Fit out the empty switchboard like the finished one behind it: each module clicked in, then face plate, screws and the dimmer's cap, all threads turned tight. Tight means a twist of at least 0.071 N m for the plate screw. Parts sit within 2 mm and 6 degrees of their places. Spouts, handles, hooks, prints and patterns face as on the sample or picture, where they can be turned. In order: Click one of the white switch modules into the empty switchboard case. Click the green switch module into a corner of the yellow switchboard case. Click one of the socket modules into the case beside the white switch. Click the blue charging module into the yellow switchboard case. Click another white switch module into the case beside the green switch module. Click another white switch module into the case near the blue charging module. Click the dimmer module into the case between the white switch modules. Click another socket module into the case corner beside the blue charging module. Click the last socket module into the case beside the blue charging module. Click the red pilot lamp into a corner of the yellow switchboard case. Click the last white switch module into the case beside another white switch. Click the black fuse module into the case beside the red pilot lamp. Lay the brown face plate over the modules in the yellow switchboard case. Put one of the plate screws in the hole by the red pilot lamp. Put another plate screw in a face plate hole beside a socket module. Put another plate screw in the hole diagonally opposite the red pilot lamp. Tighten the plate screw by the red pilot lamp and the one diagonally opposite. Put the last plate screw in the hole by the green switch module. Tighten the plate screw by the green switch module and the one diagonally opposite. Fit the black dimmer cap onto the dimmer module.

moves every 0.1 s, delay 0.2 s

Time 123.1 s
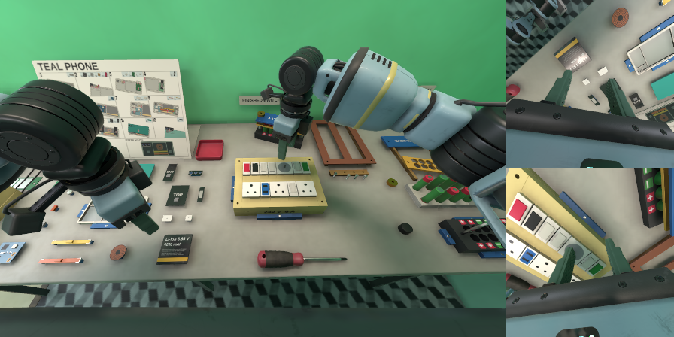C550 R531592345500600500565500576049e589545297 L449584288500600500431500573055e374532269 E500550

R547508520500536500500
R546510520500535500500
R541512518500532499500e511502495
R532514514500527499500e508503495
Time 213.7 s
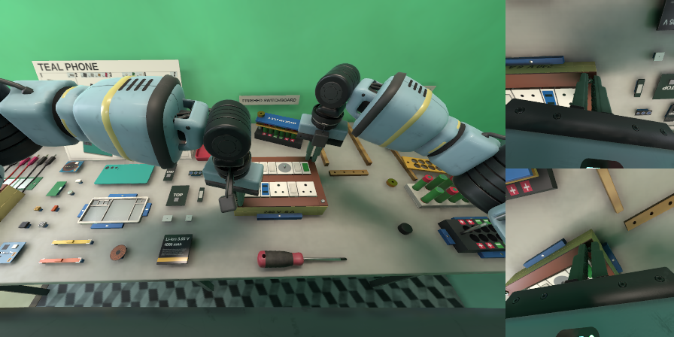C550 R545599343499600500586501449007e600557291 L491599306500600500410500543008e416533297 E500550

R499500500500550500500 L500500500500549500500
R499500500501537500500 L500500500500536500500e499501500
R499500500501524500500 L500500500500523500500
R499500501500515500500 L500500500500515500500
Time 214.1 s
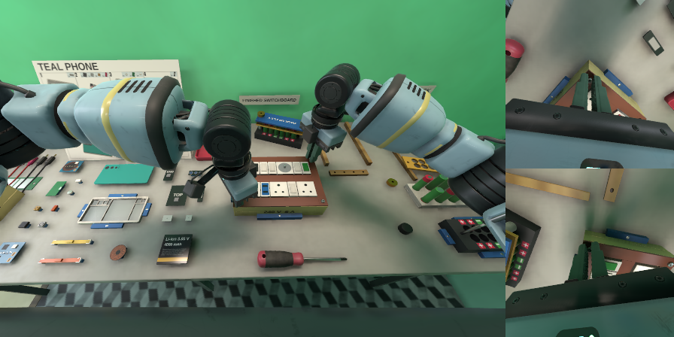C550 R545599343500600500531500405007e600558291 L491599306500600500459500591008e415534297 E500550

R499500501500508500500 L500500500500508500500
L500500500500503500500
R499500500
hold
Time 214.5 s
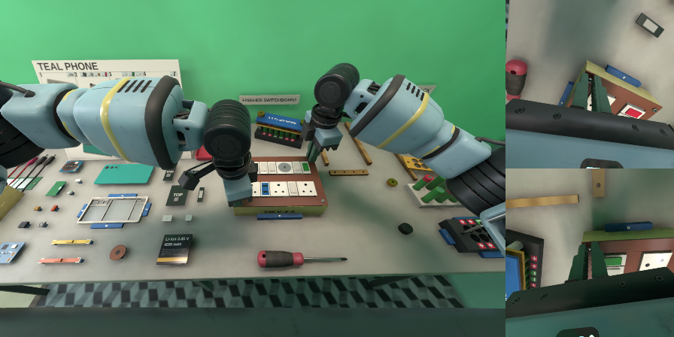C550 R545599343500600500517500401007e599559291 L491598306500600501473499596008e415534297 E500550

hold
R499500500500500501510 L500500500500500500510
R499500500500500501508 L500500500500500500508
R500500500
hold
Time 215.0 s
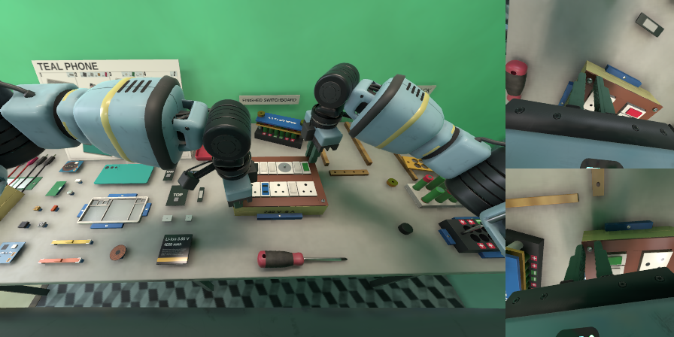C550 R545598343500600500517500401015e599559291 L491598306500600501473500596018e415534297 E500550

R501498500500495500500 L500499500500495500500
R500496500500485500500 L500496500500486500500
R500496500500471500500e501492501 L500495500500472500500e500494500
R500498500500457499500e502492501 L500498500500457500500e500494498
